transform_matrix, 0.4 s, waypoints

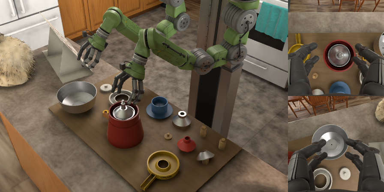R 585 -285 250, 62 -18 -76, -27 -96 1, 45, tips 18 -30 146, 18 31 147, -18 31 146, -18 -30 147. L 622 47 253, 54 -2 -84, -4 -100 -1, 88, tips 18 52 147, 18 -52 147, -18 -52 147, -18 52 147. Base. Camera 1249 840 1057, -53 -57 -63, -72 69 -1
right matrix: 0.736 -0.271 0.620 0.585 -0.204 -0.963 -0.178 -0.285 0.645 0.005 -0.764 0.250; gripper: 0.045; thumb: 0.018 -0.030 0.146; index: 0.018 0.031 0.147; middle: -0.018 0.031 0.146; ring: -0.018 -0.030 0.147
left matrix: 0.839 -0.040 0.543 0.622 -0.038 -0.999 -0.016 0.047 0.543 -0.007 -0.839 0.253; gripper: 0.088; thumb: 0.018 0.052 0.147; index: 0.018 -0.052 0.147; middle: -0.018 -0.052 0.147; ring: -0.018 0.052 0.147
base: 0.000 0.000 0.000

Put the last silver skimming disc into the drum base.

right matrix: 0.736 -0.271 0.620 0.584 -0.204 -0.963 -0.179 -0.285 0.645 0.005 -0.764 0.250; gripper: 0.044; middle: -0.018 0.030 0.147; ring: -0.018 -0.031 0.147
left matrix: 0.779 0.432 0.454 0.560 0.327 -0.898 0.293 0.167 0.535 -0.080 -0.841 0.231; gripper: 0.095; thumb: 0.018 0.056 0.147; index: 0.018 -0.056 0.147; middle: -0.018 -0.056 0.147; ring: -0.018 0.056 0.147
